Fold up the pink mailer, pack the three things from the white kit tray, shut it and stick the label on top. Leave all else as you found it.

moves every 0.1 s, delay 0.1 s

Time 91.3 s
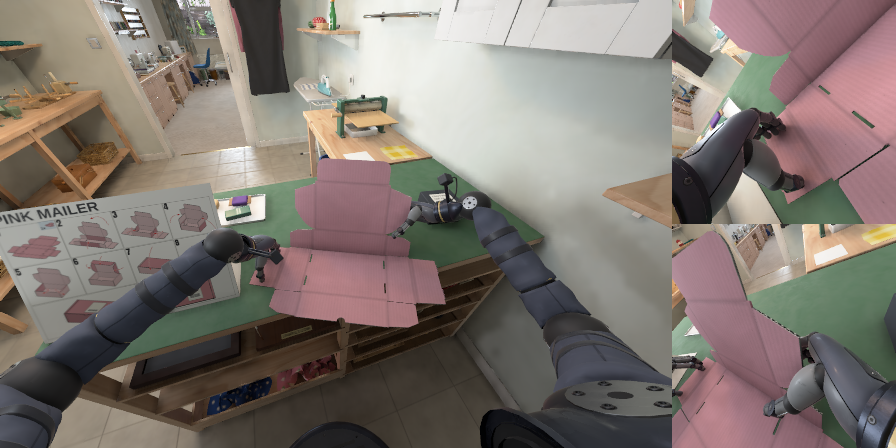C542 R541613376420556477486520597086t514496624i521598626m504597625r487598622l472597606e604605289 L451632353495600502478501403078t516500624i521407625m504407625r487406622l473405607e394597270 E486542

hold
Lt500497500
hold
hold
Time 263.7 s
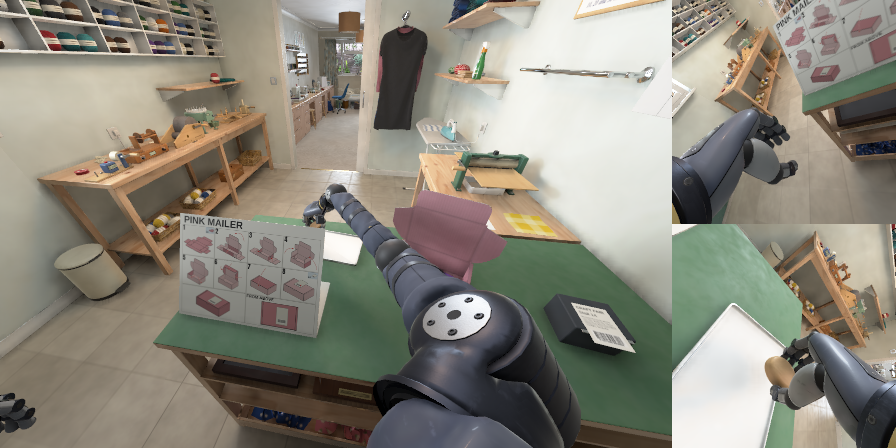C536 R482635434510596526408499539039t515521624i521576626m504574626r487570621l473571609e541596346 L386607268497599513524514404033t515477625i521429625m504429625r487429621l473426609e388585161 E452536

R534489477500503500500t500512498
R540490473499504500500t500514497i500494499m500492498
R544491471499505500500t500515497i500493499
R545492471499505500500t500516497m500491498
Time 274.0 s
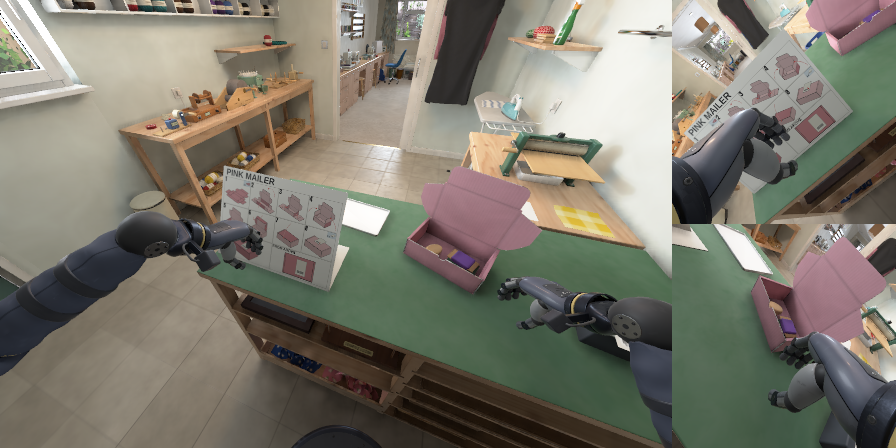C542 R604624314499600507495493600050t515515624i521580625m504579625r487580621l472582609e611612216 L448605338507599512449514415033t515477625i521429625m504429625r487429621l473426609e373583262 E497542

B485501421
R500500500 L500500500 B486501425
B487501429
B488501435
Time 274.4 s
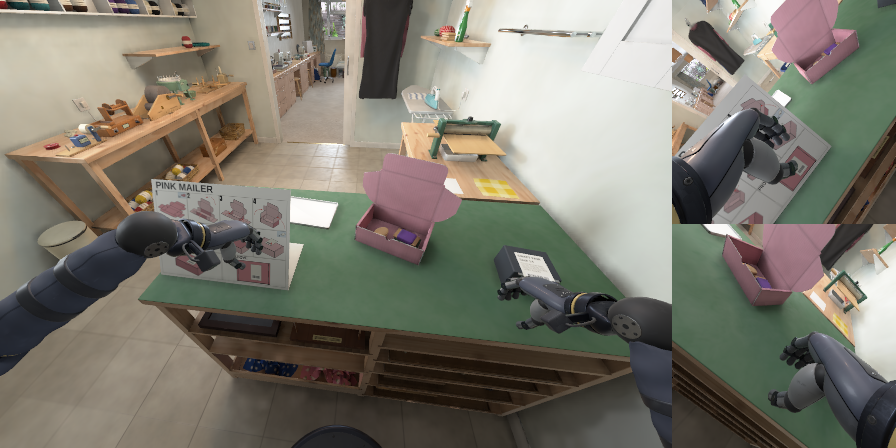C542 R604624314499600507495493600050t515514624i521580625m504579625r487580621l472582609e611612212 L448605338507599512449514415033t515477625i521429625m504429625r487429621l473426609e374583265 E497542

L499500500 B489501442
B490501450
R499500501 B492501457
L499500500 B494501466
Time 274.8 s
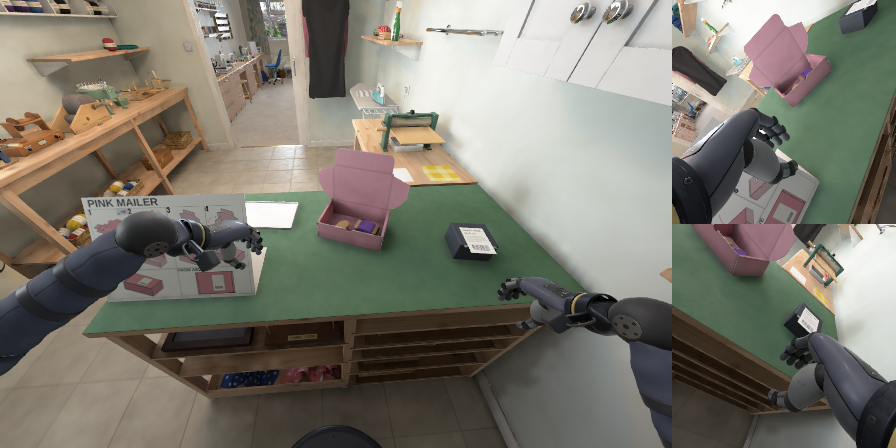C542 R604624314499600507495493600050t515514624i521580625m504579625r487580621l472582609e611612216 L447605338507599512449514415033t515477625i521429625m504429625r487429621l473426609e373583262 E497542

R499500501 L499500500 B495501474
B497500484
R498499501 L499500499 B499500492
hold
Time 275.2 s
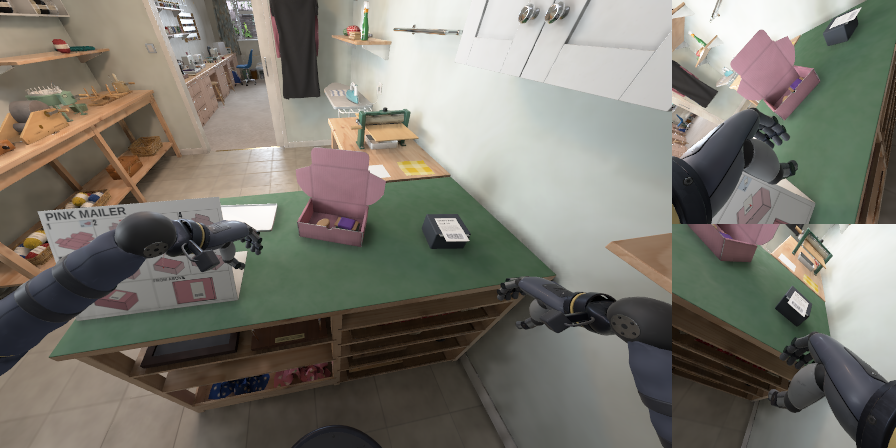C542 R604624315499600507495493600050t515514624i521580625m504579625r487580621l472582609e611612216 L447605338507599512449514415033t515477625i521429625m504429625r487429621l473426609e373583262 E497542

hold
R500500500
hold
hold
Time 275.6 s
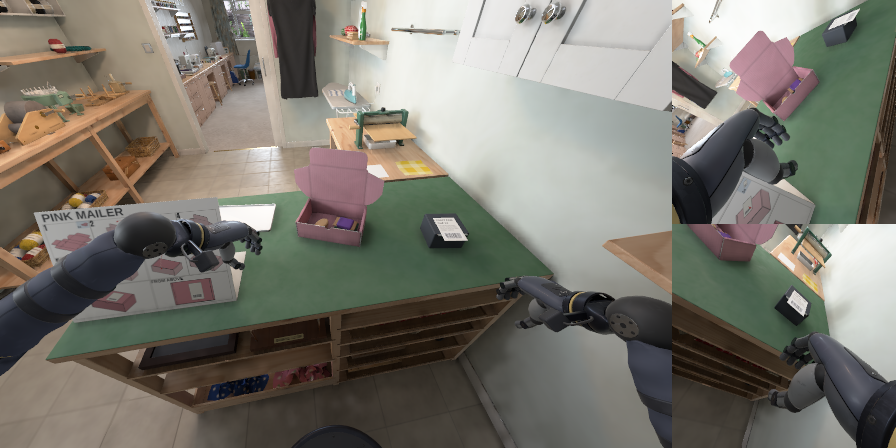C542 R603624315500600507495493600050t515514624i521580625m504579625r487580621l472582609e611612216 L447605338507599512449514415033t515477625i521429625m504429625r487429621l473426609e373583261 E497542

L510505516501498499500
L519510532503497499500
L524512540503496499500
L524511540503496499500
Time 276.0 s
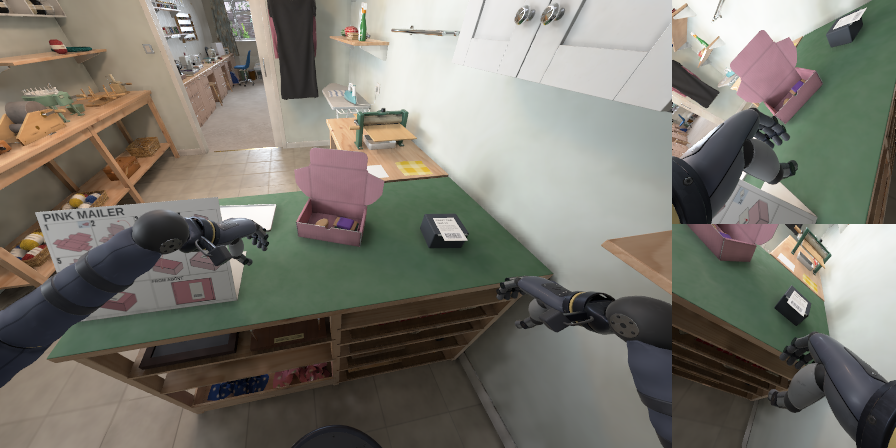C542 R603624315500600507495493600050t515514624i521580625m504579625r487580621l472582609e611612216 L452608347508599514451516414033t515477625i521429625m504429625r487429621l473426609e381589271 E497542

L525511538503496499500
L524511538504496499500
L524511539504496498500
L524511539504496498500
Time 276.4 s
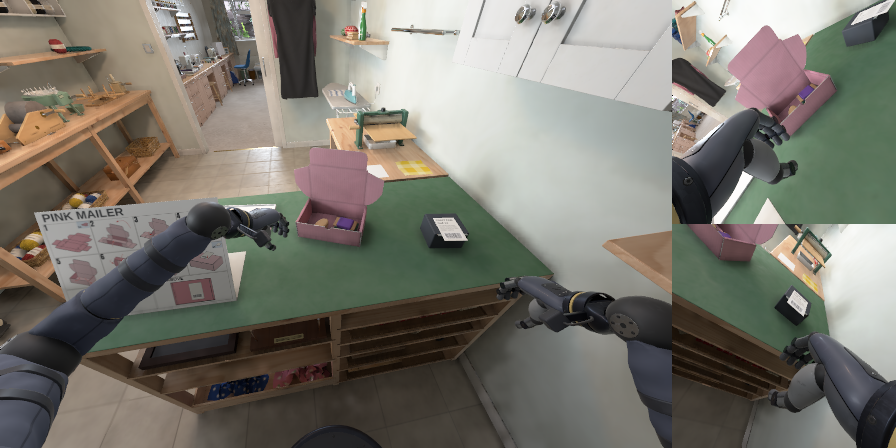C542 R603624315500600507495493600050t515514624i521580625m504579625r487580621l472582609e611612216 L461612361508598518456520412033t515477625i521429625m504429625r487429621l473426609e390594280 E497542

L524512539504496499500
L524511539504496499500
L524511539504495498500
L523511539504495498500
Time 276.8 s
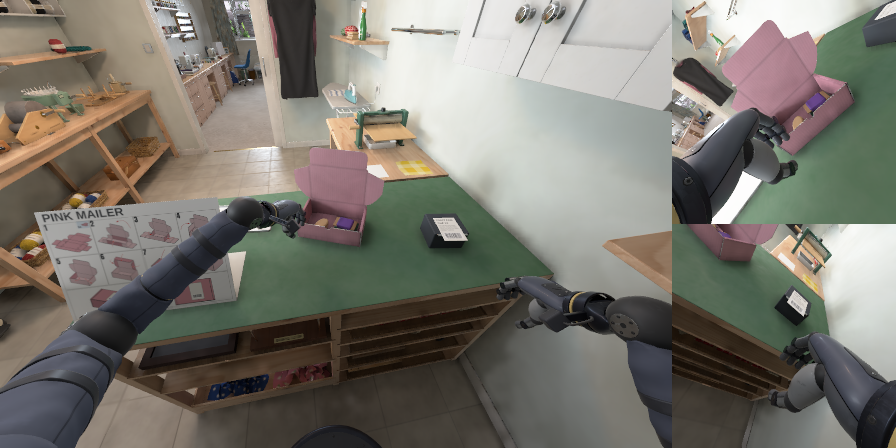C542 R603624315500600507495493600050t515514624i521580625m504579625r487580621l472582609e611612216 L473617380510597523462525411033t515477625i521429625m504429625r487429621l473426609e408598291 E497542

L523511539504496499500
L522511536504496499500
L515507522
L505502508
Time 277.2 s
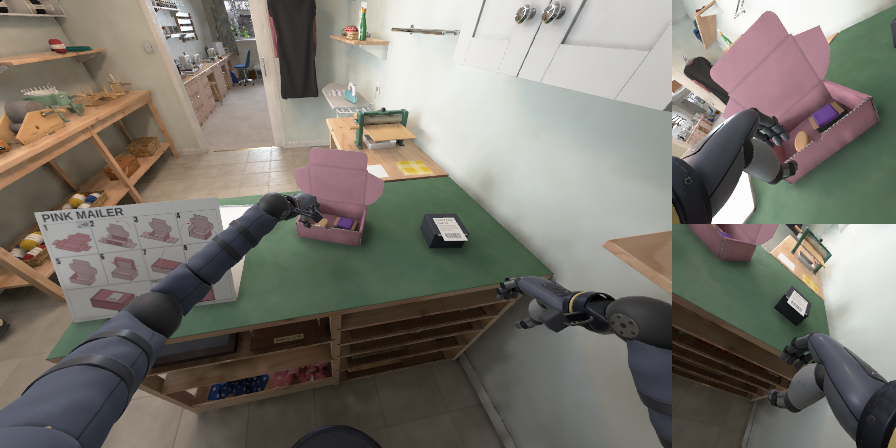C542 R603624315500600507495493600050t515514624i521580625m504579625r487580621l472582609e611612216 L481621394510596528467529410033t515477625i521429625m504429625r487429621l473426609e420597297 E497542

L499499501
hold
hold
hold
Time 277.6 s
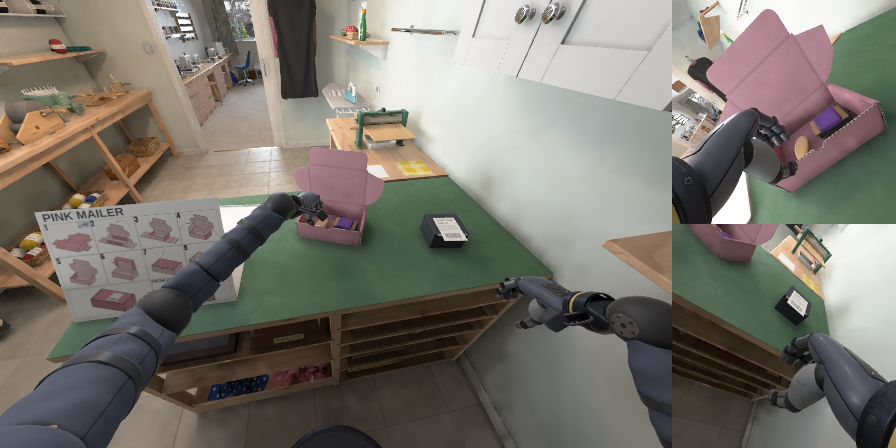C542 R603624315500600507495493600050t515514624i521580625m504579625r487580621l472582609e611612216 L483622397510595529468530410033t515477625i521429625m504429625r487429621l473426609e422597298 E497542

L500517500t500496499i500501500r500502500l500503500
L499532500t501491498i500504499m500502499r500505500l500505500e502509494
L499534500t500496500i500505500m500505500e502509494
L499524501t500497500i500505500r500505500l500505500
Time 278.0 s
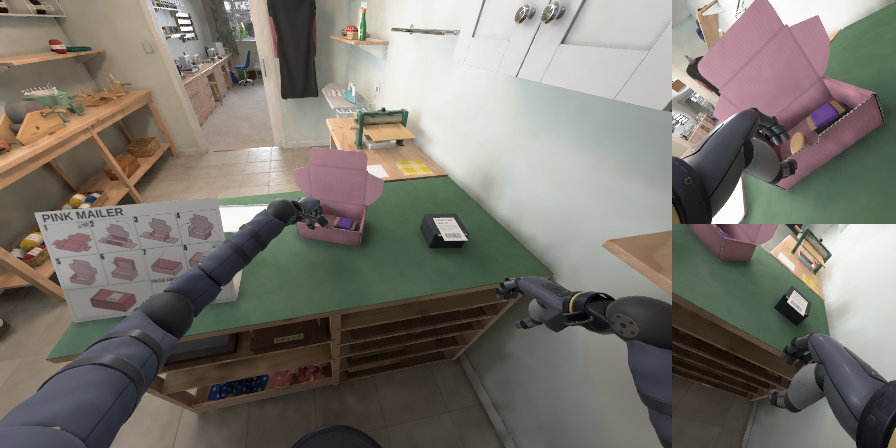C542 R603624315499600507495493600050t515514624i521580625m504579625r487580621l472582609e611612216 L483629397510595529468530410029t515474624i521430625m504429625r487430621l473429609e422600297 E497542

L500517500t499499501m500504501r500504500l500504500
L500510500t500499500i500501500
L500504500t501492498i500504499m500502499r500501500
Lt500499500i500502500m500503500
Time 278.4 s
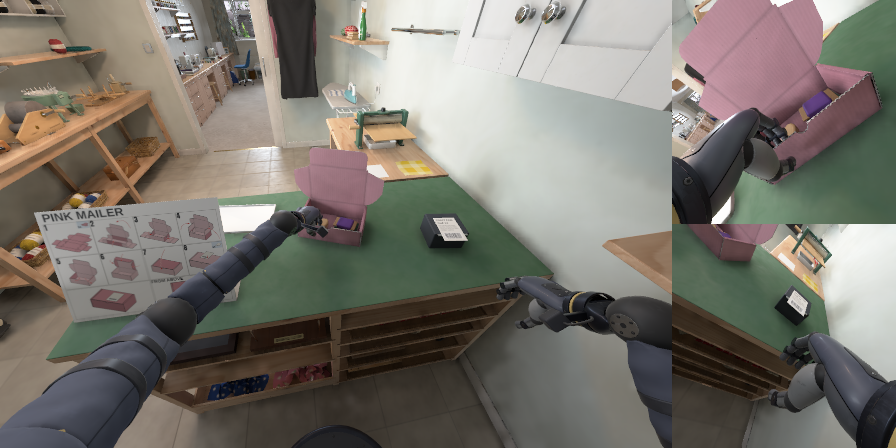C542 R603624315499600507495493600050t515514624i521580625m504579625r487580621l472582609e611612216 L482637397510595529468530410021t515471624i521435625m504434626r487436621l473434609e423602295 E497542

Lt500494498i500503499m500502499
Lt499501501i500501500m500502500r500503500l500503500
Lt500499501i500503500m500505500r500505500l500505500
Li500502501m500504501
